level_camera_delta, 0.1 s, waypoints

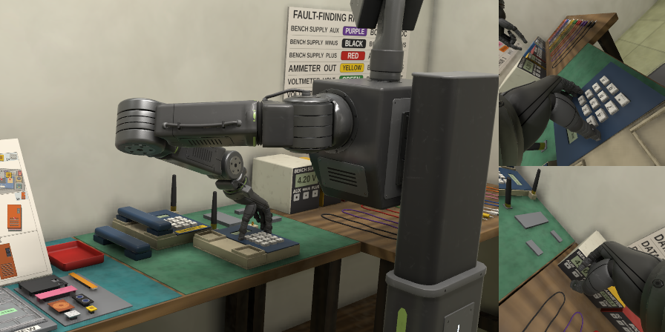R 220 360 1795, -1 100 0, -81 -1 59, 12, tips 13 22 105, 13 57 106, 6 36 62, -8 34 56, -18 33 50. L 37 485 1514, 0 100 1, -74 1 -68, 75, tips 12 3 105, 18 -82 106, 3 -86 104, -10 -86 102, -24 -85 87. Base. Camera 526, 1 21 98, 100 -5 0

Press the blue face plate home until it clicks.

R500500500500501499499t500501500i500499500m500500500r500500500l500500500 L500503499499500500485t501497501i500502501m500503501r500500500l500498500 B500500500
